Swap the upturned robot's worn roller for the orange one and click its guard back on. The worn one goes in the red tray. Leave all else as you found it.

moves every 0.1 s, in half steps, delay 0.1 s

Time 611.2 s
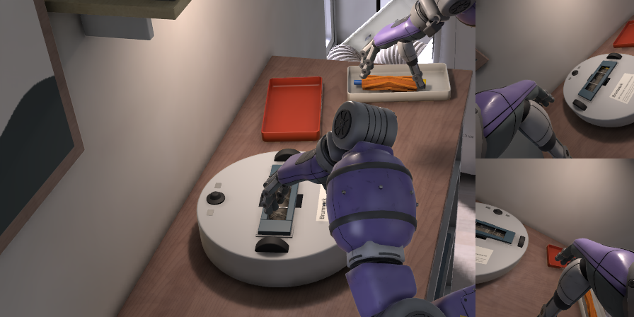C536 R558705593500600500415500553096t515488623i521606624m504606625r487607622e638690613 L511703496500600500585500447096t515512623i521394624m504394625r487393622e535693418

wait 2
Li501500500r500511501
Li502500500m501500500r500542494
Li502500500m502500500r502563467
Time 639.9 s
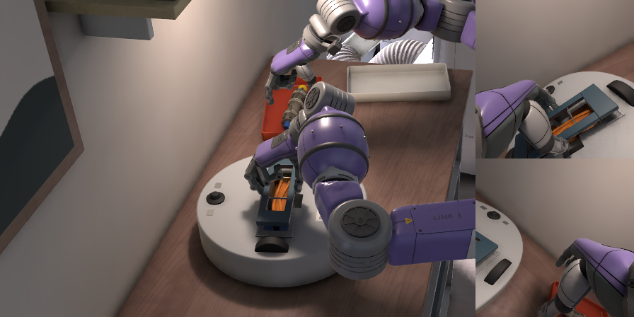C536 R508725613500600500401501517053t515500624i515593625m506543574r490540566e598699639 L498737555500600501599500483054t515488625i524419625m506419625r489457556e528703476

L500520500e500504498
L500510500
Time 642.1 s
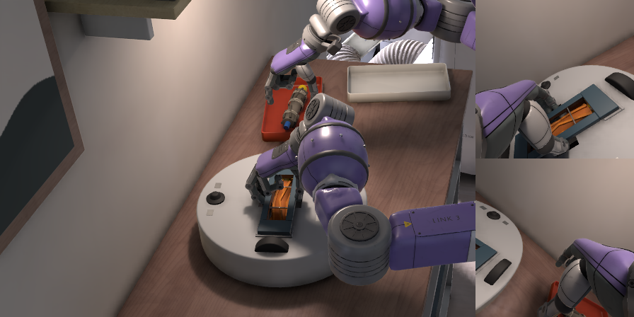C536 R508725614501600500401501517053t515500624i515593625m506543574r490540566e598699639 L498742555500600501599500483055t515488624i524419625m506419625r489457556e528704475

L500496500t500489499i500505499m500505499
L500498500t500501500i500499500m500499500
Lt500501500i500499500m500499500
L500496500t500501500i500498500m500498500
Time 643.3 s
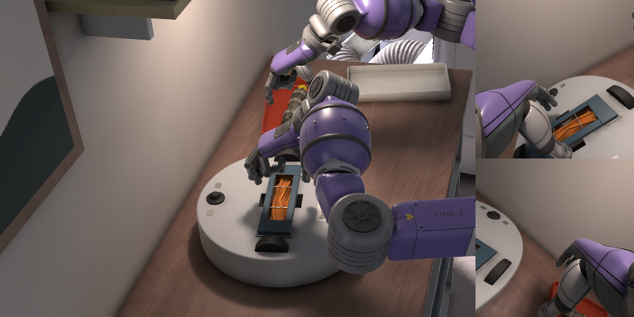C536 R508725613501600500401501517053t515500624i515593625m506543574r490540566e598699639 L501729554500600501599500483078t515500624i524406626m506406626r490460564e528698476

L522456497
L516478496500498498500
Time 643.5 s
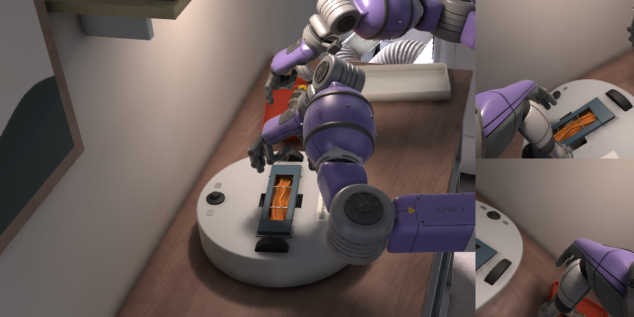C536 R508725613501600500401501517053t515500624i515593625m506543574r490540566e598699639 L503722554500600501599500483083t515502624i524405626m506404626r490460565e528694477

L508496498
hold
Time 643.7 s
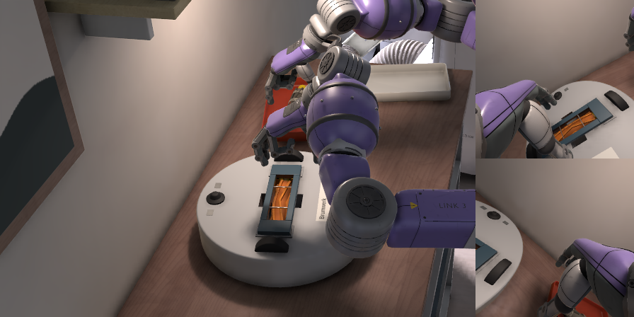C536 R508725613500600500401501517053t515500624i515593625m506543574r490540566e598699639 L505719554500600500599500484083t515503624i524405626m506404626r490460566e528692477

hold
hold
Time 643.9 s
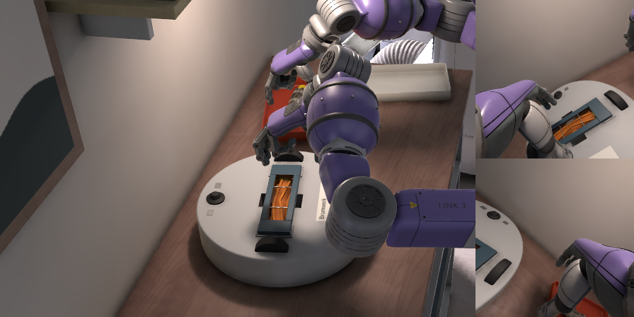C536 R508725613501600500401501517053t515500624i515593625m506543574r490540566e598699639 L506719554501600500599499484083t515503624i524405626m506404626r490460566e528692477

hold
hold
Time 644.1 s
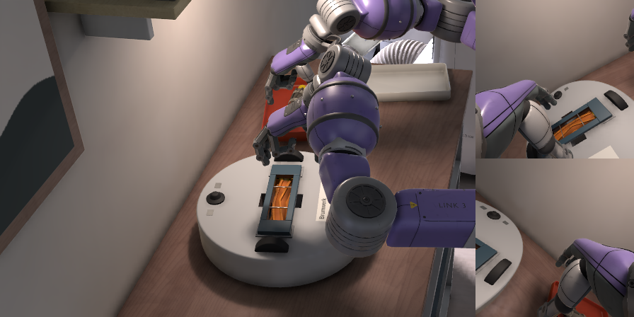C536 R508725613501600500401501517053t515500624i515593625m506543574r490540566e598699639 L506719554501600500599499484083t515503624i524405626m506404626r490460566e528692477

hold
hold
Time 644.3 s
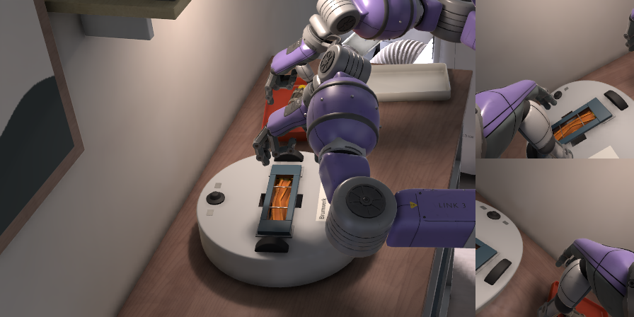C536 R508725613501600500401501517053t515500624i515593625m506543574r490540566e598699639 L506719554501600500599499484083t515503624i524405626m506404626r490460566e528692477

hold
hold
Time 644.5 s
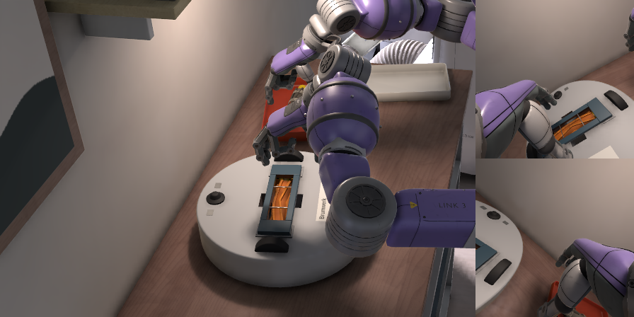C536 R508725613500600500401501517053t515500624i515593625m506543574r490540566e598699639 L506719554501600500599499484083t515503624i524405626m506404626r490460566e528692477

done
